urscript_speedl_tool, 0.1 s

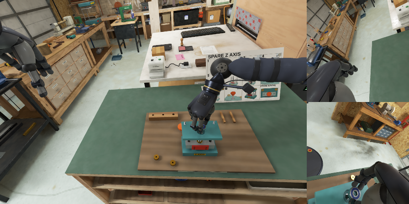R 130 453 363, 1 100 0, -76 1 -65, 23, tips 15 25 124, 24 63 126, 6 64 125, -11 42 56, -22 42 51. L -287 149 300, 0 100 0, 44 0 -90, 96, tips 15 12 123, 21 -106 124, 4 -106 125, -13 -107 122, -28 -104 102. Base. Camera 646, -9 64 76, 99 13 0

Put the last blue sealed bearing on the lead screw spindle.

speedl(in_tool([-0.001, 0.000, 0.013, 0.00, 0.00, 0.00]), a=5) # right
rq_move(232) # right
set_thumb([0.000, 0.000, 0.000]) # right
set_index([0.000, 0.000, 0.000]) # right
set_middle([0.000, 0.000, 0.000]) # right
set_ring([0.000, 0.000, 0.000]) # right
set_little([0.000, 0.000, 0.000]) # right
speedl(in_tool([0.000, 0.000, 0.000, 0.00, 0.00, 0.00]), a=5) # left
rq_move(0) # left
set_thumb([0.000, 0.000, 0.000]) # left
set_index([0.000, 0.000, 0.000]) # left
set_middle([0.000, 0.000, 0.000]) # left
set_ring([0.000, 0.000, 0.000]) # left
set_little([0.000, 0.000, 0.000]) # left
set_base([0.000, 0.000, 0.00])
